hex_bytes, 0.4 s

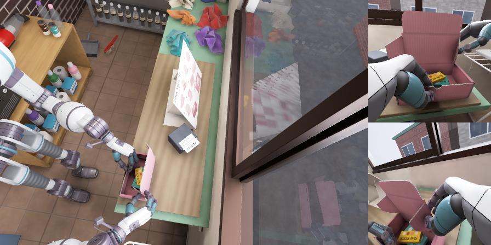R -80 980 111, 1 64 77, 99 -11 9, 12, tips 21 46 149, 30 75 151, 6 79 152. L -171 1067 250, 13 79 -59, -98 18 2, 0, tips 23 -52 150, 29 -69 154, 6 -70 153. Base. Camera 1949, 10 90 43, 99 -11 0

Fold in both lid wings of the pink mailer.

87B853884662824934FFF80983F7FF8007B37FE8007B7802800800800800800800FFF800800800800800800800800800800800800
